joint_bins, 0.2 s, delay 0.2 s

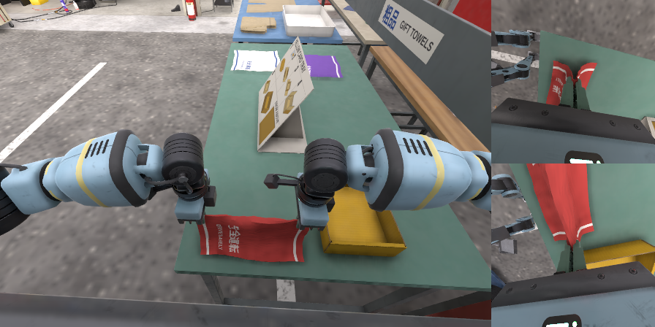R joints 94 34 -94 114 76 -84 -9, 399 -117 904, 1 1 -100, 100 0 1, 3. L joints 83 35 -81 114 -110 94 -13, 399 126 904, 0 0 -100, 100 0 0, 3. Torso joints 476. Base. Camera 143 4 1395, 66 3 -75, 5 -100 0

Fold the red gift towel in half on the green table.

133 129 133 134 135 122 131 14 133 128 132 133 135 134 132 11 128 128 128 128
